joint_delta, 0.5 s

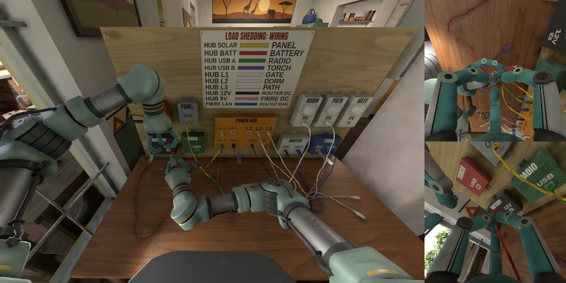R joints 63 2 -98 103 -1 -98 -67, 551 164 197, 93 37 4, 10 -14 -99, 1, tips 0 -8 145, 8 4 145, -7 4 145. L joints 96 33 -76 89 146 -136 -40, 535 187 269, 1 1 -100, 85 52 1, 25, tips 0 21 132, 18 -10 133, -18 -10 132. Torso joints 358. Base. Head 0 36. Camera 114 1 608, 81 0 -59, 0 -100 0

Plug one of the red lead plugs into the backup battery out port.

R441282507067465551570502t500513492i482490488m517490488 L502502497502503501490501t500500500i500500500m500500500
